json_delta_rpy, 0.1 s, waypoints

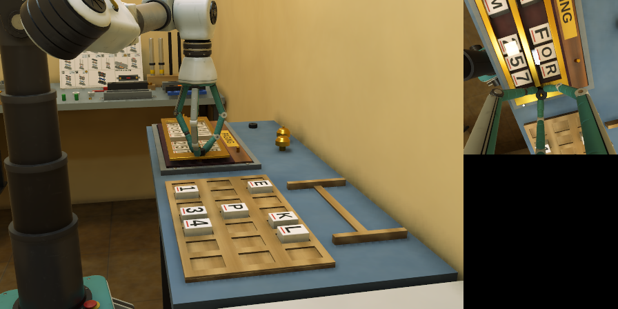R 341 -222 43, -1 0 -100, 55 -83 0, 19, tips 0 -14 198, 14 5 198, -16 9 199. Base. Camera 25 -1263 360, 34 90 -29, 94 -35 0

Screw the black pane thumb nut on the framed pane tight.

{"arm": {"position": {"x": 0.1, "y": -1.8, "z": -0.3}, "rotation": {"roll": -0.3, "pitch": -0.2, "yaw": -0.3}, "grip": 0.05, "thumb": {"thumb_x": 0.0, "thumb_y": -1.0, "thumb_z": 0.0}, "index": {"index_x": 1.0, "index_y": 0.0, "index_z": 0.0}, "middle": {"middle_x": 1.0, "middle_y": 0.0, "middle_z": 0.0}}, "base": {"forward": 0.0, "left": -0.1, "turn_left": 0.0}}
